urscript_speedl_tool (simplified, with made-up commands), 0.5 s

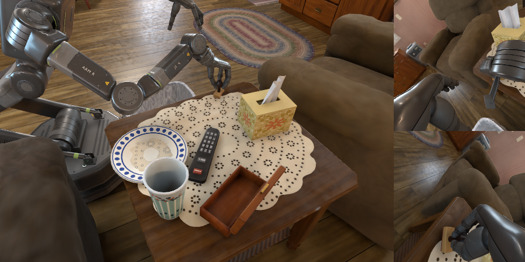R 96 623 902, 14 97 -20, 83 0 56, 6, tips 15 31 124, 22 48 125, 4 55 125, -12 47 122, -27 49 109. L -43 428 1008, 0 100 0, -99 0 -13, 96, tips 15 12 123, 21 -106 124, 4 -106 125, -13 -107 122, -28 -104 102. Camera 1244, 0 70 71, 100 -1 0

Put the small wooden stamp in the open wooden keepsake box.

right: speedl(in_tool([-0.106, -0.066, -0.095, -0.01, 0.02, 0.00]), a=5)
right: rq_move(255)
right: set_thumb([0.000, 0.003, -0.002])
right: set_index([-0.001, -0.002, -0.001])
right: set_middle([0.000, -0.005, -0.001])
right: set_ring([0.000, 0.000, 0.000])
right: set_little([0.000, 0.000, 0.000])
left: speedl(in_tool([0.000, 0.000, 0.000, 0.00, 0.00, 0.00]), a=5)
left: rq_move(0)
left: set_thumb([0.000, 0.000, 0.000])
left: set_index([0.000, 0.000, 0.000])
left: set_middle([0.000, 0.000, 0.000])
left: set_ring([0.000, 0.000, 0.000])
left: set_little([0.000, 0.000, 0.000])
